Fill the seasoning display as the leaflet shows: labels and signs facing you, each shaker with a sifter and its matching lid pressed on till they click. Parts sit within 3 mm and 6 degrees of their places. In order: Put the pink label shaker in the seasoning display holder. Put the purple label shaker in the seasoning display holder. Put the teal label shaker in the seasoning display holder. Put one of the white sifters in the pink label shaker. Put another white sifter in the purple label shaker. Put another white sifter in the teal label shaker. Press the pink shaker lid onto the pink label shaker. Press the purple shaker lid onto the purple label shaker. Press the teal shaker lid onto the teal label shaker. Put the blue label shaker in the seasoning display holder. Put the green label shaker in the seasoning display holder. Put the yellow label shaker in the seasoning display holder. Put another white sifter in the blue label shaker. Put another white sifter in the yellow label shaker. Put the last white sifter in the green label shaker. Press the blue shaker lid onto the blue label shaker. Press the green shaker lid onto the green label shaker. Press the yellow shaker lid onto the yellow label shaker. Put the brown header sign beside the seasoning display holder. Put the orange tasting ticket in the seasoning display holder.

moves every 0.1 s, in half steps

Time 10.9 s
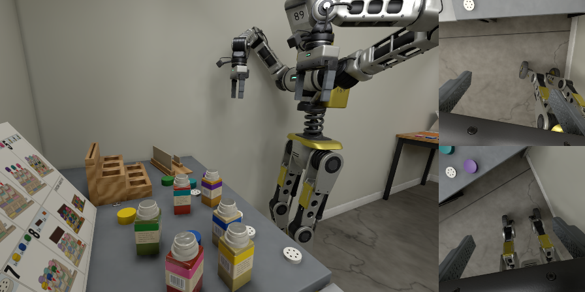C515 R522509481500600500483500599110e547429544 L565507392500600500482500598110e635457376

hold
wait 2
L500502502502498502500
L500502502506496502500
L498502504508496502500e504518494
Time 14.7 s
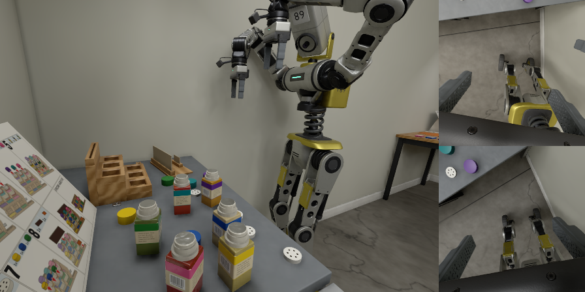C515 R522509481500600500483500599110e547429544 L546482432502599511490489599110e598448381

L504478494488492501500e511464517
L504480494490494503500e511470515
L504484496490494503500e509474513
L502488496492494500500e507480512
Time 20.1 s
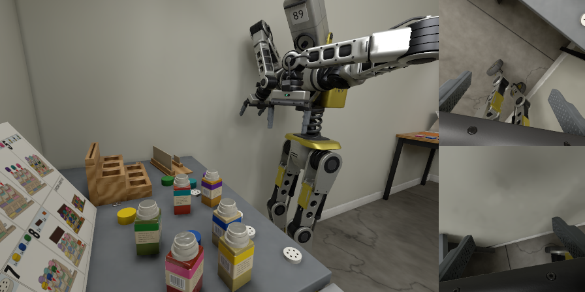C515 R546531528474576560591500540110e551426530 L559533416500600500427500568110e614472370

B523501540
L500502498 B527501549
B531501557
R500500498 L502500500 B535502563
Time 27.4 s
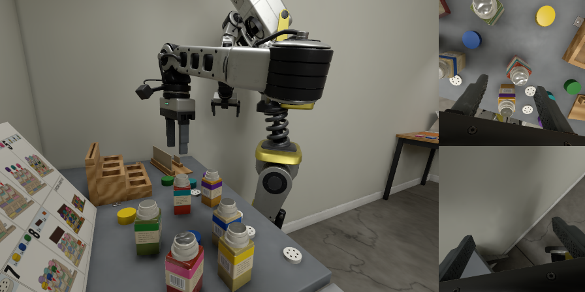C515 R512531509508576564599500487110e516426507 L475543372500600501441500581067e530498327

L526528396498470500500
L526526396498468500500
L526526398498470500500
L526528396498470500500e561510520
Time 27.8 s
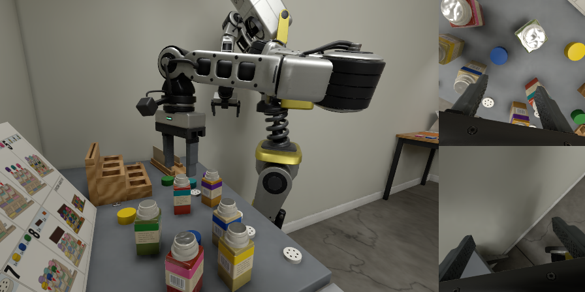C515 R512531509508576564599500487110e516426507 L481548350500600500425500566067e549499330

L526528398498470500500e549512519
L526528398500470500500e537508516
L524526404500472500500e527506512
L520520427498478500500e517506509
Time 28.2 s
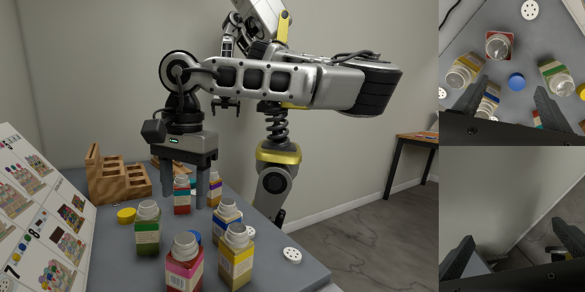C515 R512531509508576564599500487110e516426507 L486554329500600501412500548067e558501333

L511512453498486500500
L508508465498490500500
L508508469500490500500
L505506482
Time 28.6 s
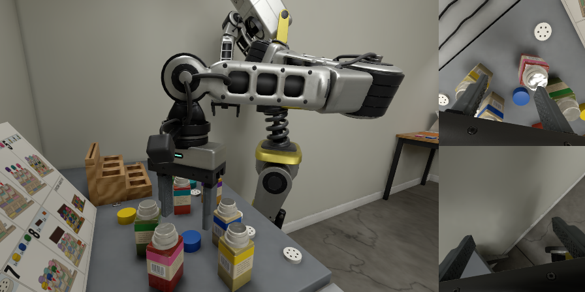C515 R512531509508576564599500487110e516426507 L488556321500600500409500540067e559501334

L502502494
hold
hold
L469500518498494500500
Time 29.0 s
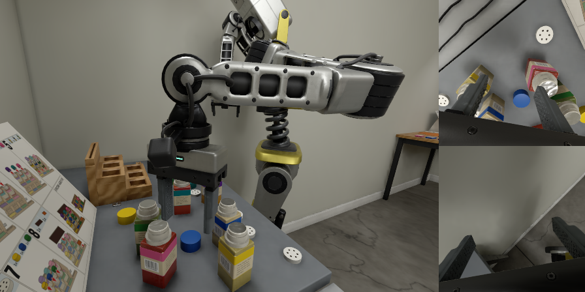C515 R512531509508576564599500487110e516426507 L489557319500600500408500539067e559501334

L438500534498490500500
L428498538500490500500e437506480
L442498534500490500500
L467498520
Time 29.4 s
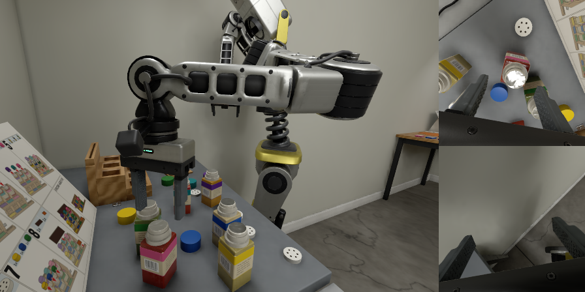C515 R512531509508576564599500488110e516426507 L476557326500600499405500532067e548502330

L488500507
hold
hold
L500534500
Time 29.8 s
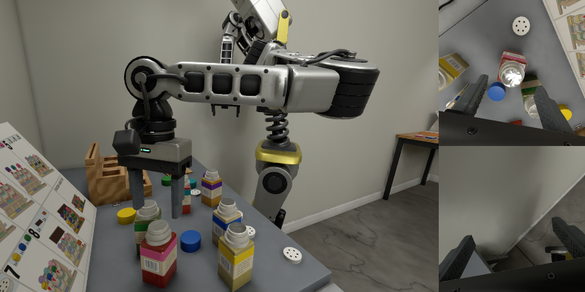C515 R512531509508576564599500488110e516426507 L474557327500600499405500531067e547501330

L500566500502500502500
L502580500e496516504
L500574500e494520504
L500558500
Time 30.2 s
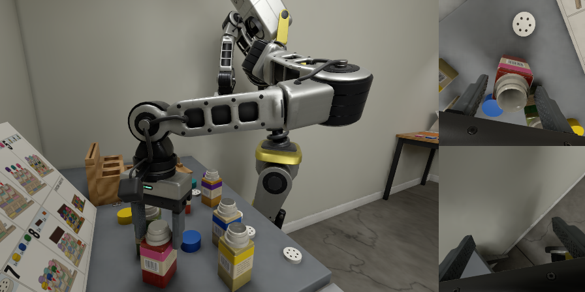C515 R512531509508576564599500488110e516426507 L474573327500600500405500531067e546504330

L500536500
L500518500
hold
hold
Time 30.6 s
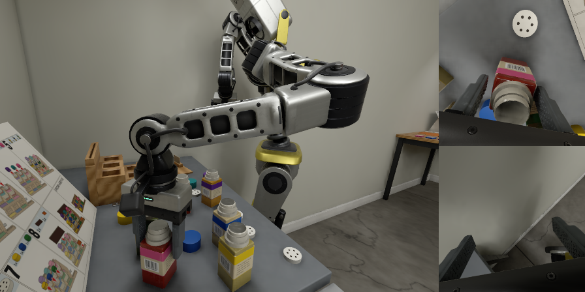C515 R512531509508576564599500488110e516426507 L474577327500600500405499531067e545505330

L500498500500500500460
L500500500500500500460
L500500500500500500460
L500500500500500500490
L500500500500500500490
L500500500500500500490
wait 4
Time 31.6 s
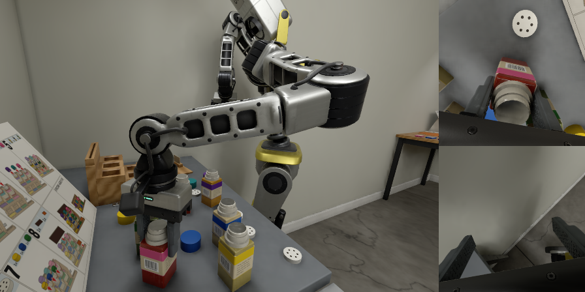C515 R512531509508576564599500488110e516426507 L474577327500600500405499531048e545505330

L500464500
L500426500500500498500e508486498
L500400502e508486498
L496392506e502486496
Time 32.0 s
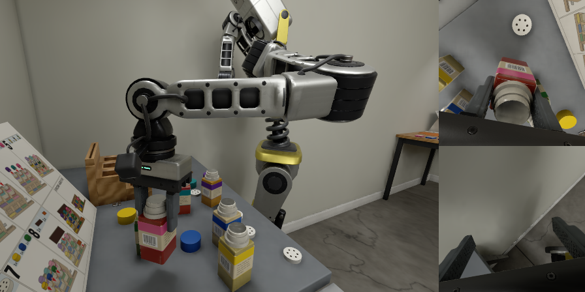C515 R512531509508576564599500487110e516426507 L474561327500600500405500531048e546503330

L485394521500504500500e488484493
L472404540500508500500e465480488
L456428561500514498500e445480485
L445452577500518498500e427478486
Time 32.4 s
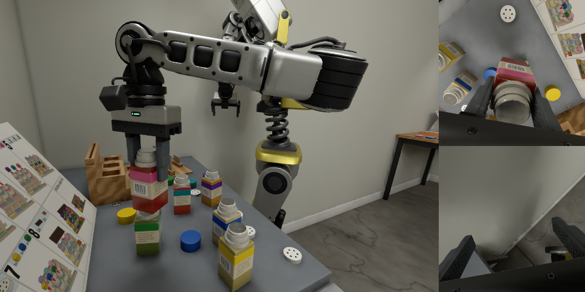C515 R512531509508576564599500487110e516426507 L469544335500600500407500536048e540499328

L437470588500518500500e419474489
L435482592500518500500e413470493
L435488592502520500500
L435488592502520502500
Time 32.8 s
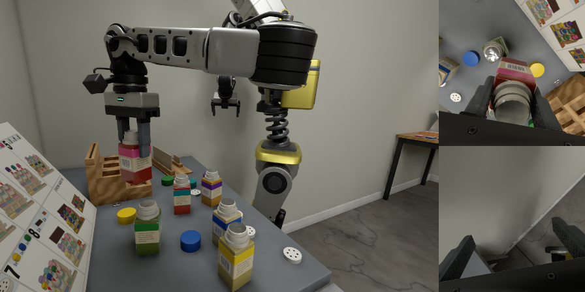C515 R512531509508576564599500488110e516426507 L454539357501600500414501551048e521492326

L435492592502520502500
L435494592500520500500
L433496592500520500500
L433500592500520500500
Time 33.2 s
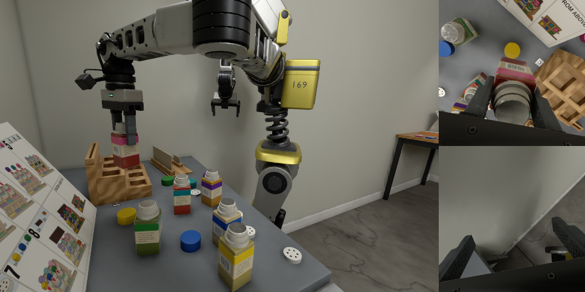C515 R512531509508576564599500488110e516426507 L442538374501600499421501561048e500481331

L435504592502520502500
L435506592502520502500e410460566
L433508592502520502500
L431510592500520502500
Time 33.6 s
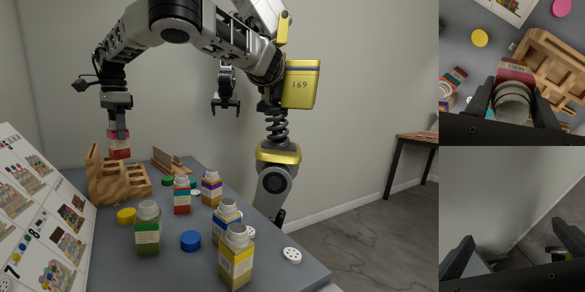C515 R512531509508576564599500488110e516426507 L426540396501600500432501574048e480472345

L433516590500520502500
L435518590502518502500
L435520590502518500500
L435520590500520500500e444508606
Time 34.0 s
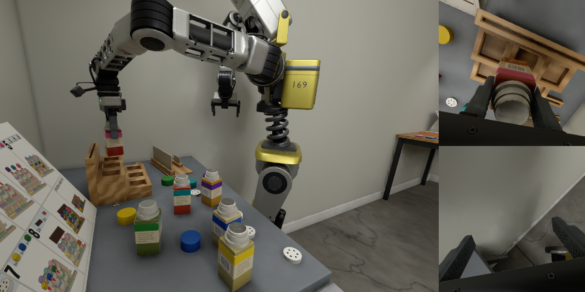C515 R512531509508576564599500488110e516426507 L413544415501600500443501582048e465472364

L435520590500520502500
L435520586500520502500
L446528571500516502500
L461534552500512502500
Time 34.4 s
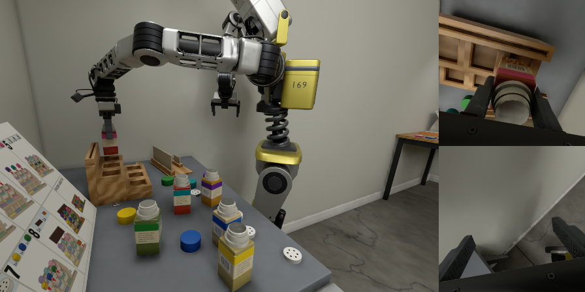C515 R512531509508576564599500488110e516426507 L401549432501600499454501589048e456477388

L479524525
hold
hold
L498498498
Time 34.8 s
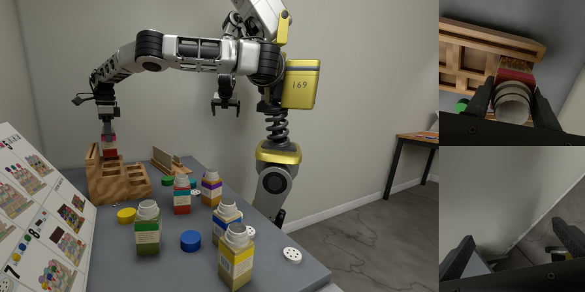C515 R512531509508576564599500488110e516426507 L399551434500600500456500590048e456480393

hold
hold
L502506500
L502514500502498500500
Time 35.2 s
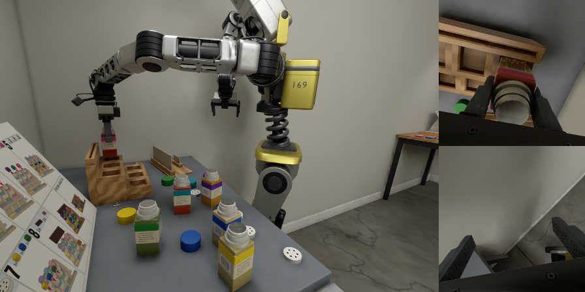C515 R512531509508576564599500487110e516426507 L399552434500600500455500590048e456480393

L502522500
L500528500
L500532500
L500530500
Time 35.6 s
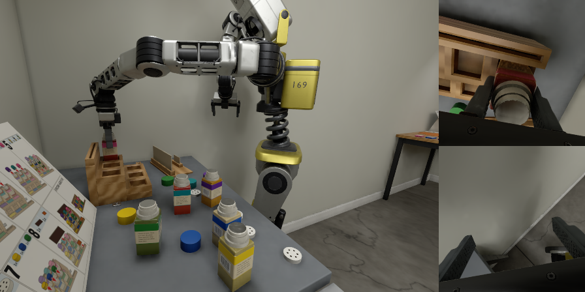C515 R512531509508576564599500487110e516426507 L399558434500600500455500589048e456483394

L500520500
hold
hold
hold
L500506500500500500512
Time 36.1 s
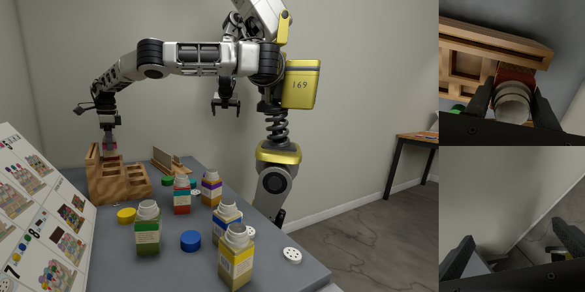C515 R512531509508576564599500487110e516426507 L399559434500600500455500589048e456485394

hold
hold
hold
hold
hold
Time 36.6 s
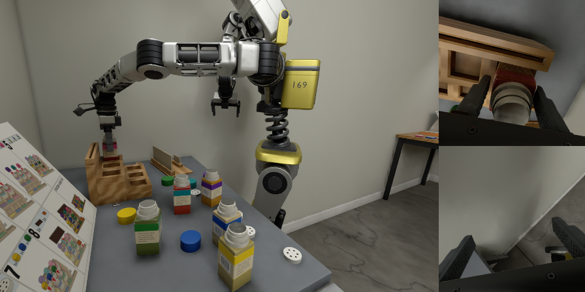C515 R512531509508576564599500488110e516426507 L399560435500600500455500589060e456485394

L500464500e500474492
L506428496500500498497e501454484
L525414484502496496500e507444455
L552428473504492492500
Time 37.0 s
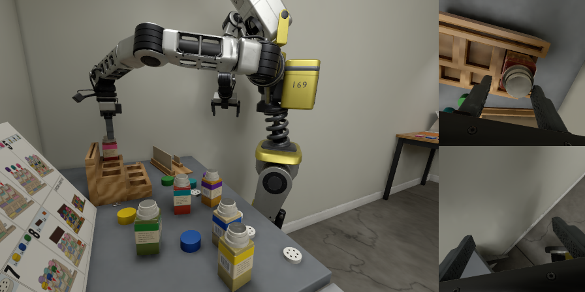C515 R512531509508576564599500487110e516426507 L403546433502600501453500588057e456477389

L576450459507486488500
L591472452507482486500
L597486450509482485500
L597488452509482485500e546490405
